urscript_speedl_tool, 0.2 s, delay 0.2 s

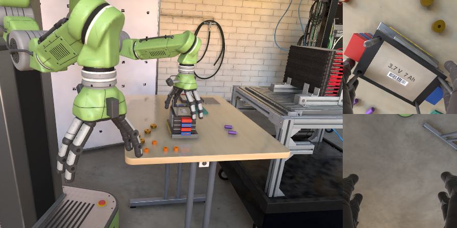R -123 260 450, 0 100 0, 74 0 68, 126, tips 18 -74 147, 18 74 147, -18 74 147, -18 -74 147. L 62 317 941, -1 100 0, -64 0 77, 126, tips 18 78 144, 18 -78 144, -18 -78 144, -18 78 145. Base. Camera 1099, 2 33 94, 100 -5 0

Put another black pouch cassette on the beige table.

speedl(in_tool([0.000, 0.000, 0.000, 0.00, 0.00, 0.00]), a=5) # right
rq_move(0) # right
set_thumb([0.000, 0.000, 0.000]) # right
set_index([0.000, 0.000, 0.000]) # right
set_middle([0.000, 0.000, 0.000]) # right
set_ring([0.000, 0.000, 0.000]) # right
speedl(in_tool([0.000, 0.000, 0.000, 0.00, 0.00, 0.00]), a=5) # left
rq_move(29) # left
set_thumb([0.000, -0.017, 0.020]) # left
set_index([0.000, 0.047, 0.025]) # left
set_middle([0.000, 0.049, 0.025]) # left
set_ring([0.000, -0.050, 0.024]) # left
set_base([0.000, 0.000, 0.00])
